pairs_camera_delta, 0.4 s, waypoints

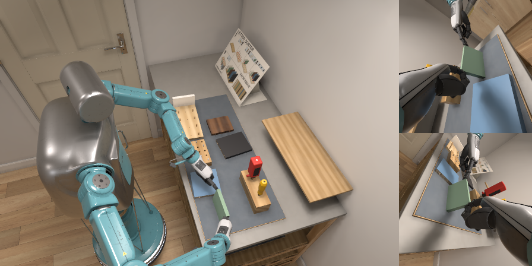R 115 412 1131, 28 54 79, 23 -84 49, 0, tips 32 78 94, 28 108 122, 5 40 64. L 43 214 1290, 28 52 80, -70 -45 54, 0, tips 33 -78 94, 28 -109 122, 5 -40 64. Base. Camera 1219, 0 -63 -78

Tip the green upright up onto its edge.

R: position x=-18 y=+1 z=-1 rotation rx=+0.5 ry=+0.2 rz=-0.8 thumb thumb_x=+1 thumb_y=+0 thumb_z=+0 index index_x=+3 index_y=+10 index_z=-4 middle middle_x=+0 middle_y=-1 middle_z=+0 | L: position x=-18 y=+6 z=-6 rotation rx=-0.3 ry=+0.9 rz=-0.1 thumb thumb_x=+0 thumb_y=+0 thumb_z=+0 index index_x=+4 index_y=-10 index_z=-4 middle middle_x=+0 middle_y=+0 middle_z=+0 | base forward=+0 left=+0 turn_left=+0.0
